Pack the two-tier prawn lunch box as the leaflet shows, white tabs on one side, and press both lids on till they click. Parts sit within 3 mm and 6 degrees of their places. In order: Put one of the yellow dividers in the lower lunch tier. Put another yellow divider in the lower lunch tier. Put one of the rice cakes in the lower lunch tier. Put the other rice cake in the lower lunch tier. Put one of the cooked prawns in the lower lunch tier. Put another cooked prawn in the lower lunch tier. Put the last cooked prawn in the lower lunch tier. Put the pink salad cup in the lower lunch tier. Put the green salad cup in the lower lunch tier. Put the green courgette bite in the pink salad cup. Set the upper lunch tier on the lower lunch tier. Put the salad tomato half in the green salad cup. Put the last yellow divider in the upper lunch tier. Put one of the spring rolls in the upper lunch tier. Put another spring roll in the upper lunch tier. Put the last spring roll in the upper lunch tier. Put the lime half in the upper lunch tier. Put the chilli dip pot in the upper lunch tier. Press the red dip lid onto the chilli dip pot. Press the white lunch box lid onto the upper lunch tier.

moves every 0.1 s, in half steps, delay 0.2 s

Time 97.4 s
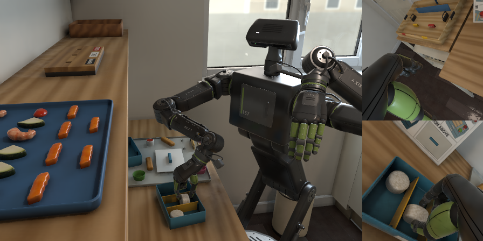C523 R506675474500600500405499469018t515524625i515569626m507544567r490542560l479540554e484620544 L575594421500600500542500591096t515512623i521394624m504394625r487393622l472396602e646587423

Ri500505500m500500506r500498504
Rt500499500i500501500r500499503
Rt500501500l500500501
Rr500500502l500500501
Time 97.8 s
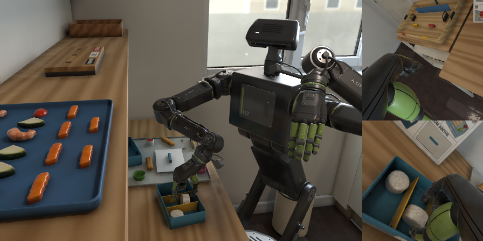C523 R506675474499600500405499469030t515515624i515578626m507544573r490540564l478539558e484620544 L575594421500600500542500591096t515512623i521394624m504394625r487393622l472396602e646587423

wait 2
R493498500m500500501
R483498496
R482498497
R485498498
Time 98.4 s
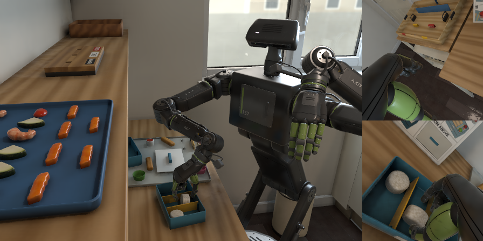C523 R505675473500600500405499468029t515516624i515577625m507544574r490540566l478539559e484620544 L575594421500600500542500591096t515512623i521394624m504394625r487393622l472396602e646587423

R486498497
R487498499
R486498500500500500500e497490499
R486498500
